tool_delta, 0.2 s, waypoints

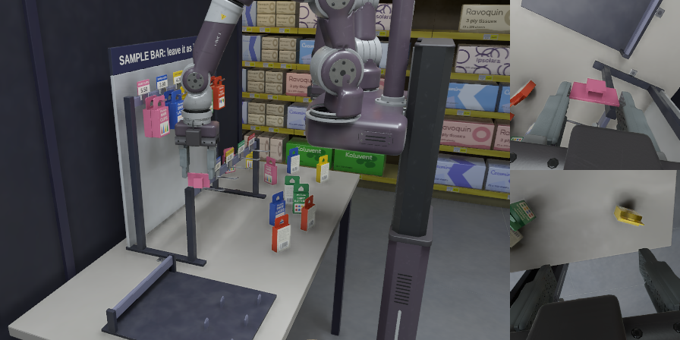R 239 401 1651, 0 100 0, 36 0 93, 94. L -132 387 1030, -1 100 -1, -99 0 13, 53. Base. Camera 1480, 0 35 94, 100 -1 0

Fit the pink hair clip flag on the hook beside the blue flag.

R500500500 L468512488499499548490 B500500500
